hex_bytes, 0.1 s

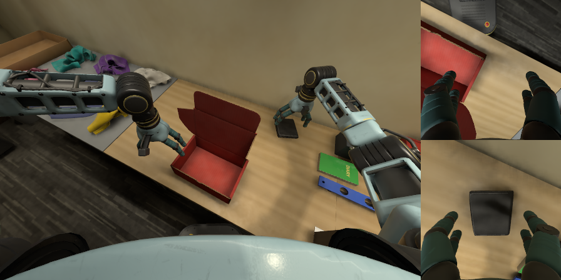R 363 524 454, 0 100 0, 100 0 -9, 109, tips 19 -63 131, 19 63 131, -19 63 131, -19 -62 131. L -157 431 256, 1 100 0, -100 1 4, 112, tips 19 66 131, 19 -66 131, -19 -66 131, -19 66 131. Base. Head -1 56. Camera 584, 0 83 55, 100 0 0

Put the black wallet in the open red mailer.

8027F686A8008008001C28007DC7E78008587DA8008587DA8007A87DA800800800800800800000800800800800800800800800800800800800800800800800800
